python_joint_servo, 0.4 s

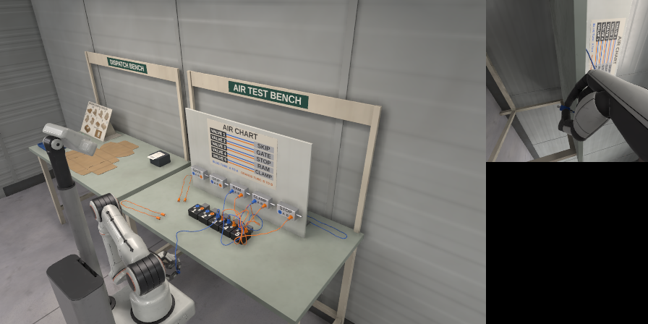R joints -80 64 116 -103 101 104, 358 223 764, 46 -73 -51, 85 19 49, 0, tips 25 50 155, 26 78 158, 10 64 90, -15 61 80, -31 59 73. Torso joints 547. Base. Camera -395 -867 2063, 68 57 -46, 64 -77 -2
arm.servo_j([-1.405, 1.110, 2.031, -1.793, 1.756, 1.807])
arm.gripper.move(0.000)
arm.move_thumb(0.025, 0.050, 0.155)
arm.move_index(0.026, 0.078, 0.158)
arm.move_middle(0.010, 0.064, 0.090)
arm.move_ring(-0.015, 0.061, 0.080)
arm.move_little(-0.031, 0.059, 0.073)
torso.move(0.547)
base.move(0.000, 0.000, 0.000)

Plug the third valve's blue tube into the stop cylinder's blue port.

arm.servo_j([-1.360, 0.943, 2.057, -1.674, 1.860, 1.840])
arm.move_thumb(0.027, 0.072, 0.143)
arm.move_index(0.030, 0.057, 0.144)
arm.move_middle(0.010, 0.064, 0.089)
arm.move_ring(-0.014, 0.061, 0.079)
arm.move_little(-0.030, 0.059, 0.073)
